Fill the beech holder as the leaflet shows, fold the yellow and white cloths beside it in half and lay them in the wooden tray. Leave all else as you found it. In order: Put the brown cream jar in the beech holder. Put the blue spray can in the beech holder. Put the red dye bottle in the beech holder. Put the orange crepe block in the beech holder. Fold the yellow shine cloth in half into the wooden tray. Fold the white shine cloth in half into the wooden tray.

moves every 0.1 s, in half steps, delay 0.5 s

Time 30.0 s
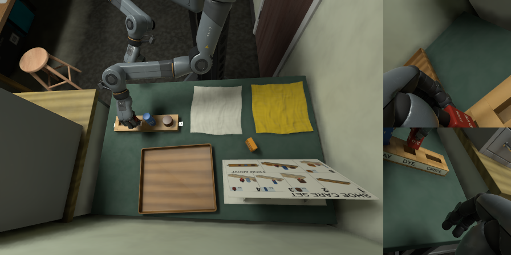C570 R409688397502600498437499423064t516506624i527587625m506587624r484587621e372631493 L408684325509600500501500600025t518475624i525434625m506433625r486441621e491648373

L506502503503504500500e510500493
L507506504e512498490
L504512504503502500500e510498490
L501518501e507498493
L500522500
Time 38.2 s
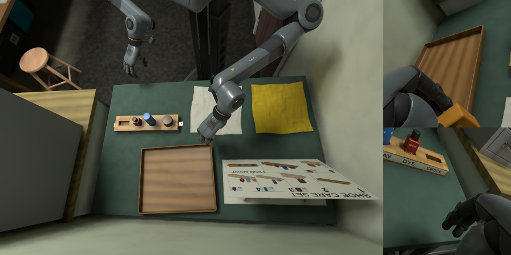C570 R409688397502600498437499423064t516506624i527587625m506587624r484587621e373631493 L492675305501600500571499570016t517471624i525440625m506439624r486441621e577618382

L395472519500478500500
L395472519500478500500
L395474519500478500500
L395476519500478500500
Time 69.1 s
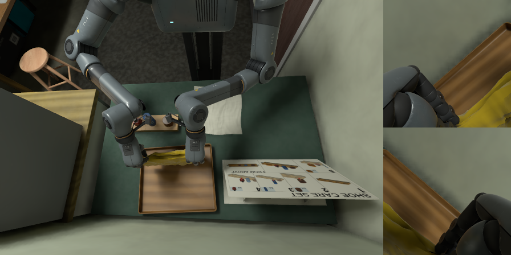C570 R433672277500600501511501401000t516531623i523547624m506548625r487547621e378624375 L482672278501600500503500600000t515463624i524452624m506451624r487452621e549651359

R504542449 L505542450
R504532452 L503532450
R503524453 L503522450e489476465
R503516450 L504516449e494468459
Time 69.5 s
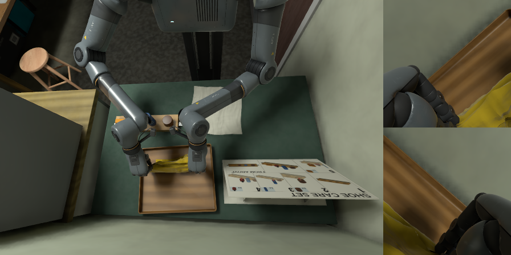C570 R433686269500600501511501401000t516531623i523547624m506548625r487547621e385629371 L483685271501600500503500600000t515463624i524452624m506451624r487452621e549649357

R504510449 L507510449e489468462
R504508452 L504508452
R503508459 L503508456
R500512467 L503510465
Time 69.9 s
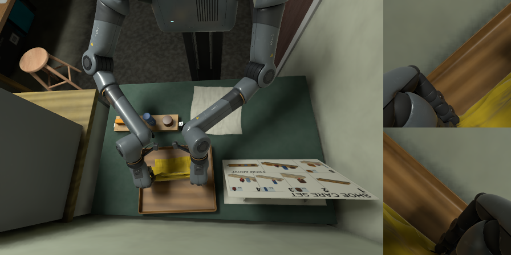C570 R434695258500600500512500401000t516531623i523547624m506548625r487547621e393631363 L483694260500600500503500600000t515463624i524452624m506451624r487452621e545646351

R501514476 L502512477
R501510487 L502508489
L500504497
hold
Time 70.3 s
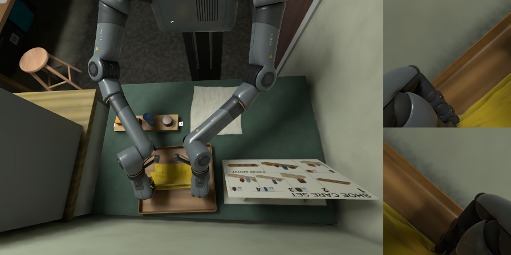C570 R434698247500600500512500401000t516531623i523547624m506548625r487547621e402629354 L484697249500600500503500600000t515463624i524452624m506451624r487452621e542639343

hold
Rm500495497 L500500500t504481493
R500498500t502513496i500496498m500500498r500504500 L501498499t503487495i500504498m500500499r500496500
R499492499497500500500t501505499i501508501m500510500r499511501 L500492497497500500500t502499499i501493501m500491501r499490500
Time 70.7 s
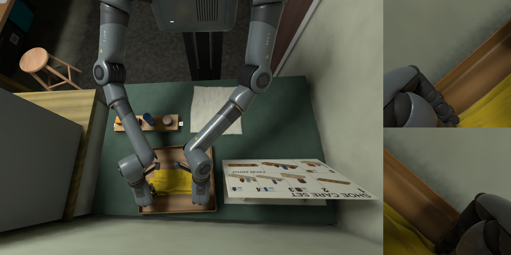C570 R435700242500600500512500401000t516531623i523547624m506547624r487547621e408628349 L484699243500600500503500600000t515463623i524452624m506451624r487452621e538636340

R498486496496500499500t501498500i501515501m500515501r499514501 L500484494496500499500t502507500i501485501m500487501r499486500
R500482494496500499500t500496501i501514500m500514501r499509500 L500482494494500500500t502508500i502483501m500487501r499490500
R503480491493500499500t500495501i501511500m500509500r499507499 L500482492493500502500i501487500r499492500
R502486489490500499500i500505500m500503500 L501488490492500500500t500503500i501495499m500497500
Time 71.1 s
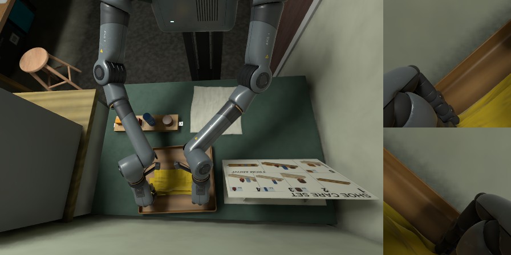C570 R435700242500600500512500401000t516532623i523547624m506547624r487547621e408628350 L484699243500600500503500600000t515463623i524452624m506451624r487452621e538636340

R504494487489500498500i500501500 L501494487489500500500r500498500
R504504484487500499500 L499504483487500499500
R502512483487500499500r500501500 L499514483487500499500
R501520484490500499500 L500518486490500502500
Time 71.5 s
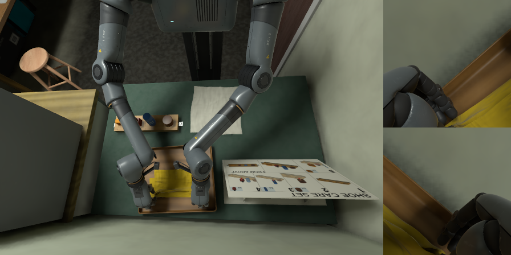C570 R434697241501600497512497401015t517531623i525561624m506563625r486560622e407628350 L484696242500600496503504600015t517469623i525438625m506437624r486439621e539636340

R501520490 L500518492494500500500
R501498496497500500500 L498498496
R501474499 L500476500
R499450504 L502452504
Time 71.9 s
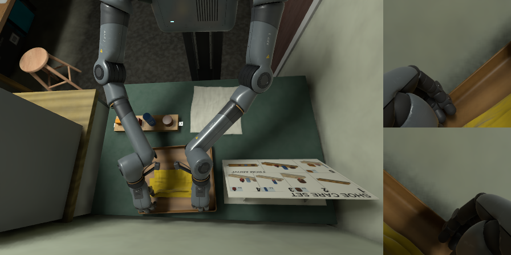C570 R435697237501599488512488401018t517529624i525564624m506564625r486564621e407629351 L484695239500599488503512599019t517471623i525436624m506436624r486436621e539636340

R501434517t500497500i500503500m500503500r500503500 L500434514t500504500i500496500m500496500r500496500
R500436547504500501500t500492500i501509500m500508500r499508500e433490531 L506438544504500501500t500509500i501491500m500491500r499491500e551516515
R500450576508500500500t500487500i501514500m500513500r499511500 L508452576507500501500t500514500i501486500m500486500r499486500e559526528
R499466595510500501500t500483500i502516500m500516500r499512500 L512468596510500498500t500517500i502484500m500484500r499485500
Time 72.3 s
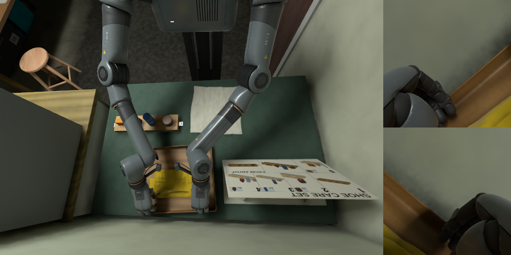C570 R435698235502599485512484402018t517529624i525564624m506564625r486565621e411630350 L484697237500599485503515599019t517471623i525436624m506436624r486436621e537636340

R499478600510500501500t500482500i502517500m500517500r499514501 L512480601511500500500t500518500i502483500m500483500r498483500
R499484603513500501500t500483500i501516500m500516500r499517500 L511486603511500500500t500516500i501485500m500484500r499484500
R498486602513500501500r499514500 L512488601511500500500m500490500
R499488592510500501500 L510490592511500500500e533520541
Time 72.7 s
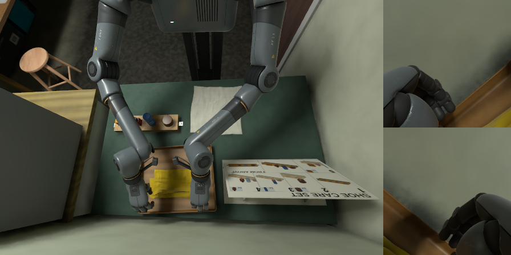C570 R435685242501599486512486402029t517524624i526570624m506570625r485570621e401629354 L485685243499599486503514599031t517477623i526429624m506429624r485429621e544638341

R498490581510498501500 L508492579511500500500
R499492559 L508494559
R500496538507500501500 L504496539506500500500
R499500518e490490505 L501500520
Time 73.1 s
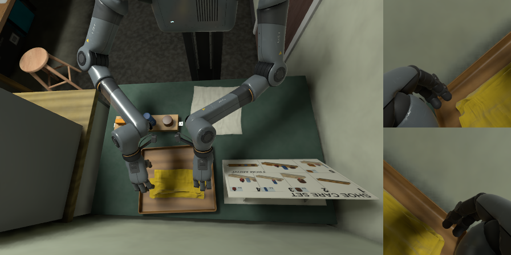C570 R436680264501600493512493401072t517503624i528591625m506591625r484589622e387629367 L488680265500600493503507600073t517498624i528409625m506408625r483408621e555645351

hold
hold
hold
R507510496503496500500t500502500i500497500m500498500r500498500 L496510493501504499500t500496500i500504500m500503500r500502500
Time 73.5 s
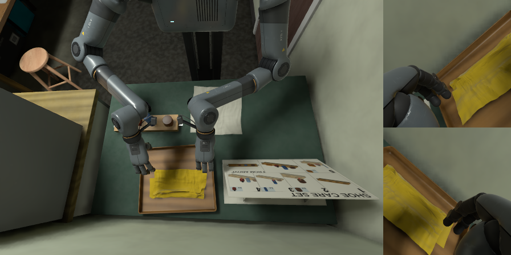C570 R435678279500600498512498401078t517499624i528594625m506594625r483594621e380628378 L490678280500600498503502600078t517501623i528407624m506406625r483406621e561649359

R514526488504490501500t500508500i499491500m500492500r501493500 L487524485504510498500t500491500i499509500m500508500r501508500
R523544478507484501500t500511500i499487500m500488500r501489500 L476542472510516498500t500487500i499512500m500512500r501511500
R532560472510480501500t500511500i499495500m500490500r501489500 L470554464511520500500t500497500i500502500m500501500r501508500
R529564472508482500500t500503500i500495500r500496500 L473562467510520498500t500492500i500504500m500502500r501506500
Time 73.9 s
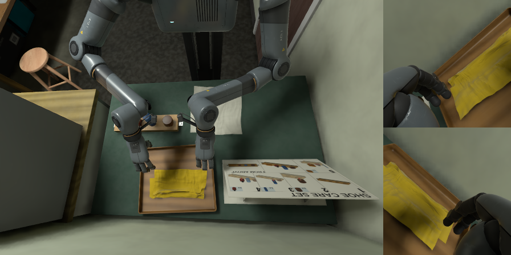C570 R435678281500600500512500401078t517499624i528594625m506594625r483594621e379627378 L490678282500600500503500600078t517501623i528407624m506406625r483406621e561649361

R521562481506486500500t500503500r500497500 L481560477506514500500t500497500i500503500m500505500r500503500
R511552494t500501500i500498500 L488550489503508500500t500496500m500503500r500503500
R504538501t500507499i500496500m500497499 L499540499t501489499i499507499m500504499
R499528501t500499500i500499500m500499500 L501530501t500499500i500501500m500501500r500501500
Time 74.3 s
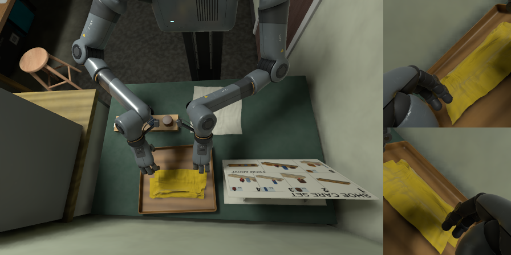C570 R439685278499600504521504402059t517508624i527583625m506584625r484585621e381628375 L486685278502600505511495599058t517491623i527417625m506416625r484415621e559648358

R500522500500500500500t500501500 L500522503t500502500m500502500
R500512500t500499500m500501500 L500512500
Ri500501500
hold
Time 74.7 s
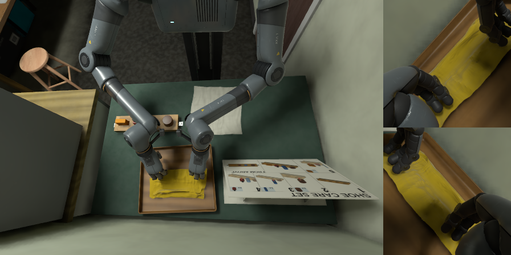C570 R443697274498600508529508405052t517512624i527581625m506581625r484581621e388631369 L483697274503600509520491597051t517486624i527420625m506418625r484419621e554647354

Ri500501500 Li500498500
R499504499 L500506500
R497502494m500501500 L498504496i500497500
R493502488 L495502490i500497501
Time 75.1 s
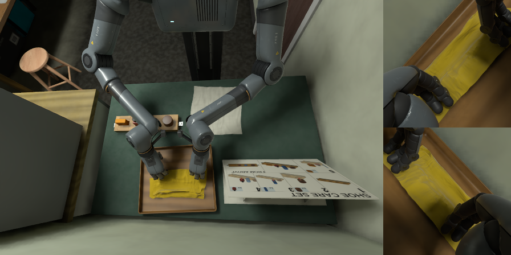C570 R443701274499600508529508405049t517514624i526579625m506579624r484581621e390633369 L483700274503600508520492598049t517486623i526422624m506420624r484420621e554647354

R492502482i500502500 L494502483i500497501m500499501
R491502480m500501501 L492502479i500497501
R492502482 L491504480
R491502480i500501501 L492504482
R492502482 L494504483
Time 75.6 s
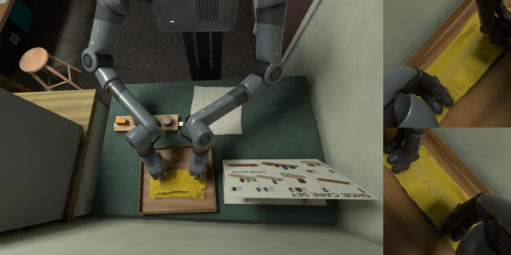C570 R443701274499600508529508405049t517514623i527579624m506580624r484581621e390633369 L482700273503600508520492598049t517486623i526421624m506421624r484420621e553647354

R492502485 L494504483
R495502490m500502500 L497504489m500500499
hold
R499502499m500501500
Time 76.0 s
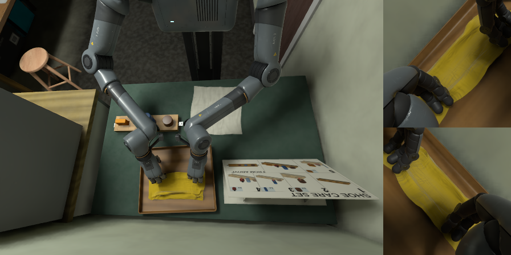C570 R441701270498600508529508405050t517514623i527581624m506580625r484581621e391632366 L480700269503600508520492598050t517486623i527420625m506420625r484420621e550646352

Ri500501499 Li500498499
R499500499 L500502500e504496496
R499490499 L500490500
R500476500i500499500 L501474501i500499500
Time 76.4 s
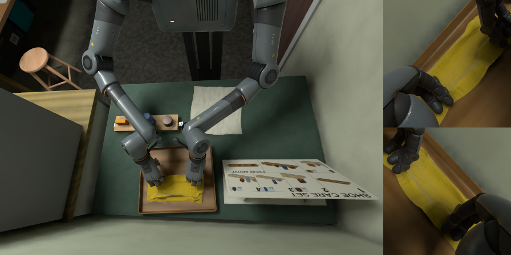C570 R440701267499600508529508405050t517514623i527580625m506581625r484581621e392631364 L479700267503600508520492598050t517486623i527420625m506420624r484420621e548645350

R502454507499502501500m500499500 L504452507500498500500i500501500
R503436520497506500500t500497500i500502500m500502500r500503500e472482512 L511436518497496500500t500504500i500499500m500497500r500497500
R507430542496516499500t500491500i501509500m500508500r499508500e464488530 L524432542493492502500t500509500i501493500m500491500r499491500
R510432559493524499500t500486500i501513500m500513500r499513500 L535436560493490502500t500514500i501488500m500487500r499487500
R511440565490524499500i501510500 L536444564493490502500
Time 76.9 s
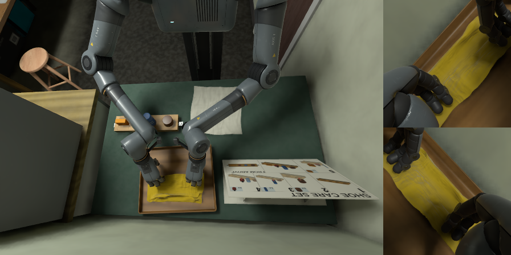C570 R439699267498600508529508405051t517514623i527581624m506581625r484581621e391631364 L479698267503600508520491598051t517486623i527418624m506420624r484420621e549644349

R510450559493522499500 L532452557493490502500t500506500
R507466542496516499500 L523468540494492500500
R505478527497512500500 L515480525497494500500r500499500
L507492512
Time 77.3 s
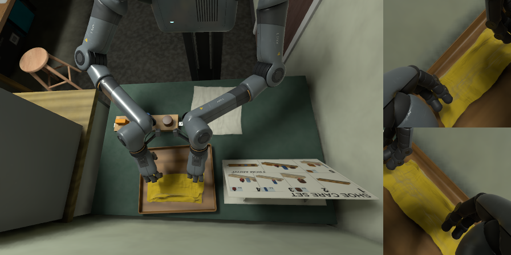C570 R440686273499600506521506402062t517508624i527586625m506586625r484586622e386628368 L483685273502600505516495599062t517492624i527414624m506414624r484414621e554645351

R502498504
hold
R500500500
L500498500
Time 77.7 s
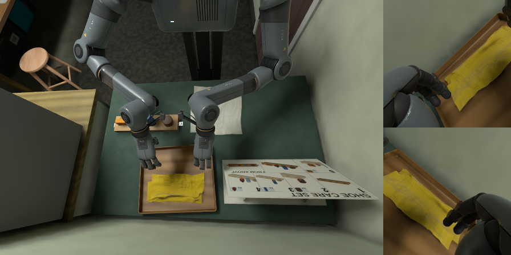C570 R442676284500600500506500400078t517499623i528593625m506594625r483594621e381630377 L489676283500600500510500599078t517501624i528407624m506407624r483406621e562649360

R500492500e499488499 L500490500e503488494
R500478500e499474499 L500478500e503472494
R500462500e500462500 L500462500e500462497
R501450501e499456499 L500450500e499458499
R501446501e499456499 L500448500e498456496
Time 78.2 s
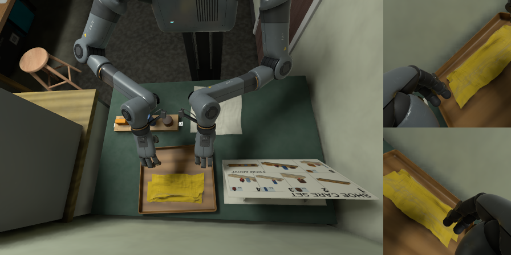C570 R443675285500600500505500400078t517499623i528593625m506594625r483594621e381630378 L490676284500600500509500600078t517501624i528407624m506406624r483406621e563649361

R500456500e500458500 L500456500e500458497
R500460500e500458500 L500458500e500458500
R500460500e500458500 L500460500e500458500
R500456500e500458500 L501458501e500458500
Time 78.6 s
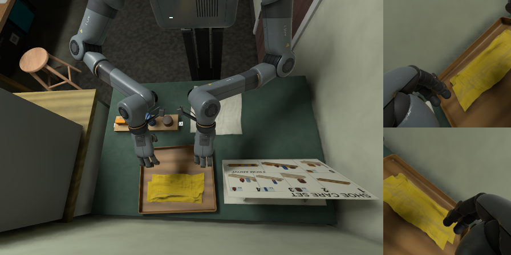C570 R443669285500600500505500400078t517499623i528593625m506594625r483594621e381625378 L490669284500600500509500600078t517501624i528407624m506406624r483406621e563644360

R500458500e500460500 L501460501e500460500
R500464500e501462501 L500464500e499460501
R500478500e503466503 L500476500e500464503
R500492500
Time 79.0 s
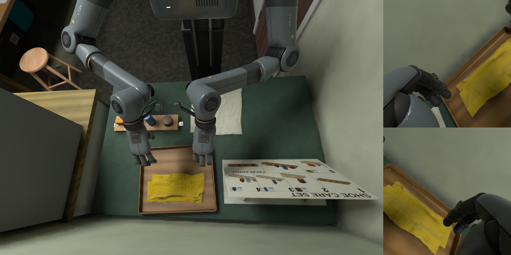C570 R443659285500600500505500400078t517499623i528593625m506594625r483594621e381616377 L490659284500600500509500600078t517501624i528407624m506406624r483406621e563635360

hold
hold
hold
hold
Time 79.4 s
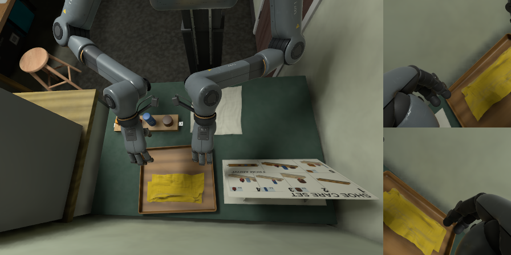C570 R443651285500600500505500400078t517499623i528593625m506594625r483594621e381607377 L490651284500600500509500600078t517501624i528407624m506406624r483406621e563626360

Le493504504
L499498501e471518522
Le453530538
Le442532544
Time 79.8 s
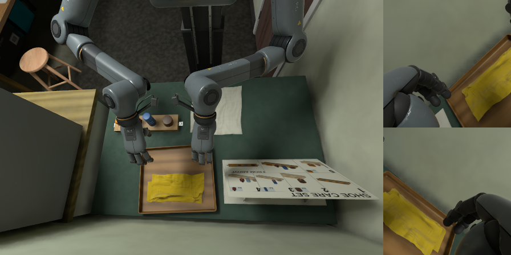C570 R443651285500600500505500400078t517499623i528593625m506594625r483594621e381605378 L490651284500600500509500600078t517501624i528407624m506406624r483406621e564624360

Le438528546
Le435522543
L500500500e438516540
Le458508524
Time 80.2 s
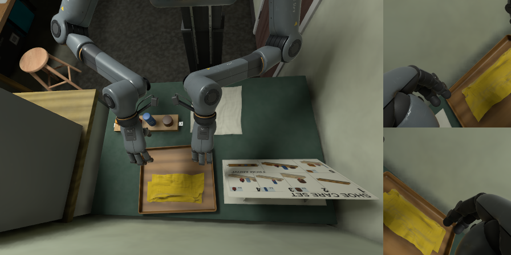C570 R443651285500600500505500400078t517499623i528593625m506594625r483594621e381605378 L490650284500600500509500600078t517501624i528407624m506406624r483406621e561625362

hold
hold
R507506510 L507508510e521500504
R515516525 L516516524e544502508
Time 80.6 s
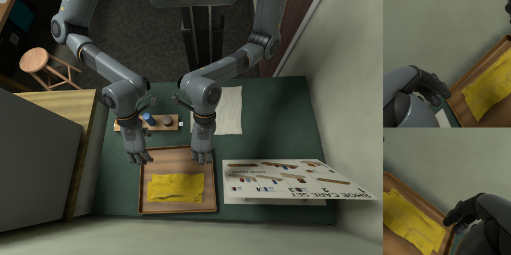C570 R443651285500600500505500400078t517499623i528593625m506594625r483594621e381605378 L490650284500600500509500600078t517501624i528407624m506406624r483406621e548631372

R526528543 L528526540e559502525
R535538560500502500500 L539536555500502500500e558504549
R542546572 L546546568
R545552578 L551552575500502500500
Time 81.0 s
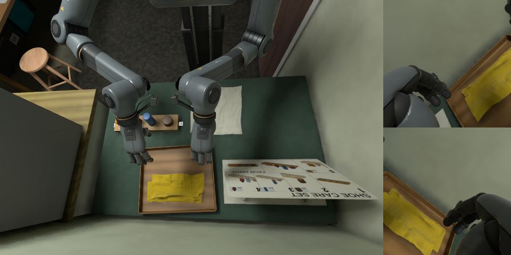C570 R443651285500600500505500400078t517499623i528593625m506594625r483594621e381605378 L490651284500600500509500600078t517501624i528406624m506406624r483406621e543632376

R548554580500502500500 L551554578
R548556580 L552554576
R548556580 L552554576500502500500
R548556580e520526540 L552554576
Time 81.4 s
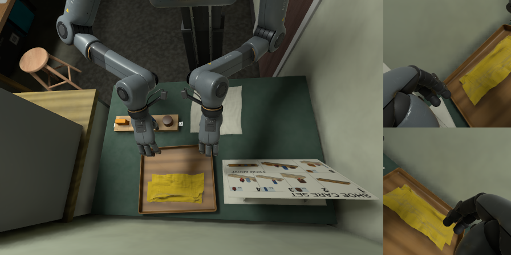C570 R449658295500600500504500400078t517499623i528593625m506594625r483594621e382608382 L497657293501600500510500599078t517501624i528406624m506406624r483406621e554633381

R548554580501502499500e522524537 L552554576
R545554581e525526540 L554554577501502499500
R545556581500502500500e530524541 L554556577
R547554579e531522540 L551554575
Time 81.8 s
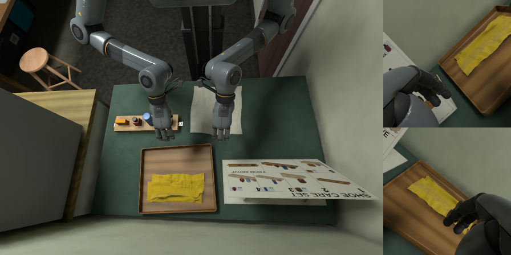C570 R460669312500600500503500400078t517499623i528593625m506594625r483594621e386616391 L508669310501600500511500599078t517501624i528406624m506406624r483406621e566632401

R544550574e530520536 L548550569500502500500
R539544564e526516530 L542544561
R527532547501502499500e521510522 L530532544
R517520529 L519522529
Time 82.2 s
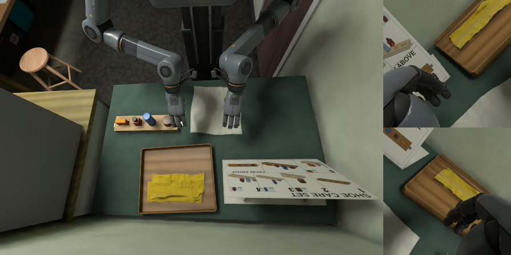C570 R470681329501600500502500400078t517499623i528593625m506594625r483594621e392622400 L520681326501600500513500599078t517501624i528406624m506406624r483406621e576624419

R507512512 L510510512
R503504503
hold
hold
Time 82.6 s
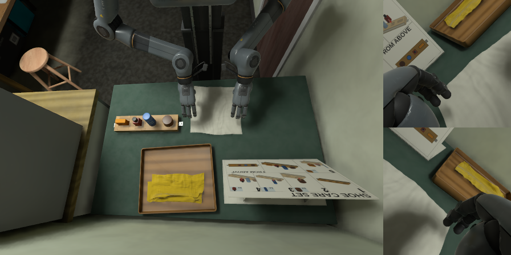C570 R479691344501600500501500400078t517499623i528593625m506594625r483594621e398626408 L530691340501600500514500599078t517501624i528406624m506406624r483406621e581615433

R499514499 L499516499
R499530499500498500500 L499530499501500501500
R499536499 L499536499
R500534497500498500500 L499536499
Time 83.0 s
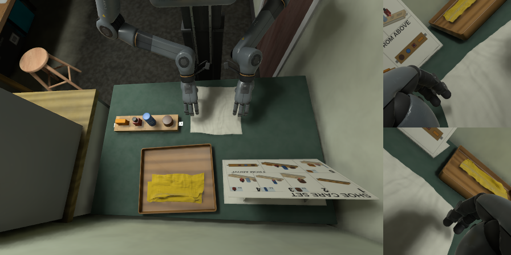C570 R481693346501600500500500400078t517499623i528593625m506594625r483594621e400627410 L532693342501600500514500599078t517501624i528406624m506406624r483406621e581612436

R499530499 L499530499497500500500
R500522500497500500500 L499522501
R499512501 L500512503
Lm500499501
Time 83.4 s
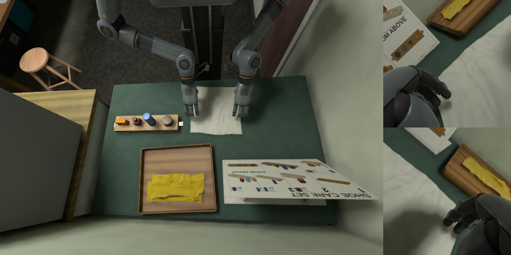C570 R481697346501600500501500400078t517499623i528593625m506594625r483594621e401627410 L531697342501600500514500599078t517501624i528406624m506406624r483406621e580613435

hold
hold
R499504501 L501504501
R499502501 Lm500499501
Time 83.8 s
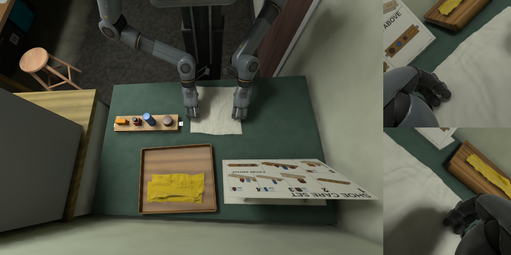C570 R481702346501600498502498400078t516499623i528593625m506593624r483594621e402628409 L531702342501600499514501599078t516501623i528406624m506406624r483406621e577616435

R500500500m500501500 L500502500
Rt500504500i500496500m500497500r500499500 Lt501497500i500505500m500503501r500502500
Rt500506500i499494500m500495500r500496500 L501504501t500495500i499507500m500505500r500504500
R501502501i499494500 L503504500t500495500i499507500r500504500
Rt500506500i499494500m500495500r500496500 L501504501501498501500t500495500i499507500m500505500r500504500
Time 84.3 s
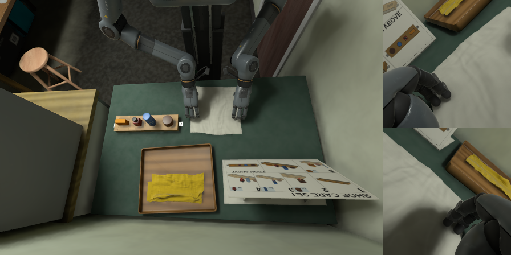C570 R481702346501600499502499400078t517499623i528593625m506594624r483594621e402628410 L531702342501600498514501599078t516500624i528406624m506406624r483406621e576616435

R500502500t500506500i499494500m500495500r500496500 Lt500495500i499506500m500505500r500504500
Ri499494500m500495500r500496500 Lt500495500i499506500m500505500r500504500
R499502499t500506500i499495500m500495500r500496500 Lt500495500i499505500m500505500r500505500
Rt501506500i500495500m500495500r500496500 Lt500494500i500505500m500505500r500505500
Ri500495500m500495500r500495500 Li500505500m500505500r500505500
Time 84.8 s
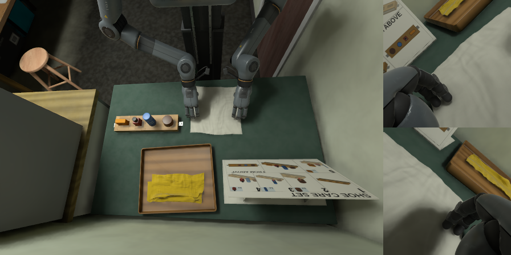C570 R481702346501600499502499400069t516503623i527587625m506591624r484591621e402628410 L531702342500600498514502599070t517497624i527414624m506407624r484410621e576616435

Rt500506500i500495500m500495500r500495500 Lt501494500i500504500m500505500r500505500
Rt500506500i500495500m500495500r500495500 Li500504500m500505500r500505500
Rt500506500i500495500m500495500r500495500 Lt501494500i500504500m500505500r500505500
Ri500495500m500495500r500495500 Lt500494500i500504500m500505500r500505500
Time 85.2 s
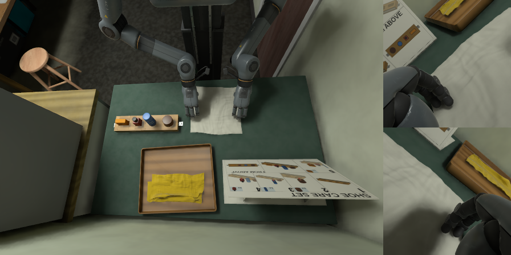C570 R481702346501600499502499400060t516507623i527580625m506587624r484586621e402628410 L531702342500600498513502599063t516494623i526421624m506409624r484415621e576616435

Rt500505500i500495500m500495500r500494500 Lt500494500i500504500m500505500r500505500
Rt500506500i500495500m500495500r501494500 Lt500494500i500504500m500505500r500505500
Ri500495500m500495500r501494499 Li500504500m500505500r500506500
Rt501506500i500495500m500495500r501494500 L501502501t501494500i500504500m500505500r500506500
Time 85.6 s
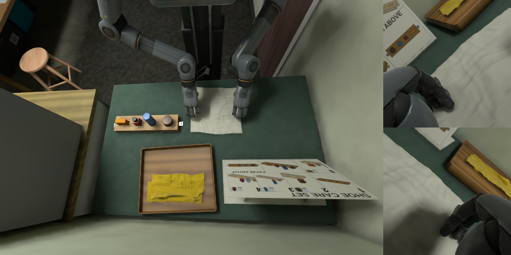C570 R481702346501600499502499400051t516510623i526574625m506583625r485580621e402628410 L531702342500600499513501599057t516492623i526426624m506411624r485422621e576616435

Rt501506500i500495500m500495500r500494500 Li500505500m500505500r501506500
Ri500495500m500495500r500495500 Lt500495500i500505500m500505500r501506500
Rt500506500i500495500m500494500r501494500 Lt500495500i499506500m500505500r501506500
R499502501t500506500i499495500m500494500r500495500 Lt500495500i499507499m500505500r501506500
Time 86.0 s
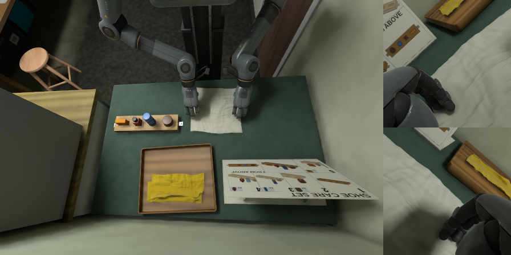C570 R481702346501600499502499400043t516513623i525568625m506578625r485572621e402628410 L531702342500600499513501599051t516489623i526430625m506414624r485428621e576616435

Rt500507500i499495500m500494500r500495500 Lt500495500i500503499m500505500r501506500
Rt500507500i499494500m500494500r501494500 Lt500495500m500505500r501506500
R499502499t501507500i499494500m500494500r501494500 Lt500495500m500505500r501506499
R499502499t501508500i499494500m500493500r501494500 Lt500495500m500505500r501506499
